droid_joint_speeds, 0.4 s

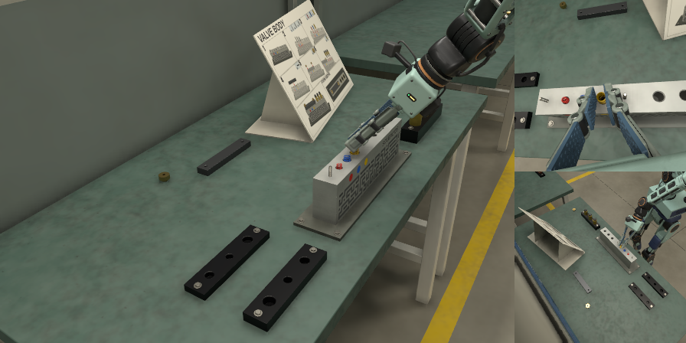R joints -76 47 -57 138 140 40 62, 479 209 970, 59 26 -77, 41 -91 0, 16. Torso joints 442. Base. Camera -35 918 1410, 65 -56 -51, -67 -74 -5

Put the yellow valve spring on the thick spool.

[0.01, 0.04, 0.02, -0.01, 0.04, 0.03, -0.01, 0.78, 0.000, 0.000, 0.000, 0.000]
